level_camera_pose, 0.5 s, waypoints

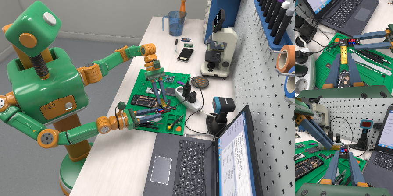R 22 675 589, 93 10 35, 35 1 -94, 24. L 45 663 652, 25 73 -63, -93 -1 -37, 17. Camera 1514, -2 70 71, 100 3 0
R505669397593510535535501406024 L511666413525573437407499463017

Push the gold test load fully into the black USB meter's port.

R505668399592510537537500407000 L510666415525572436407499462000
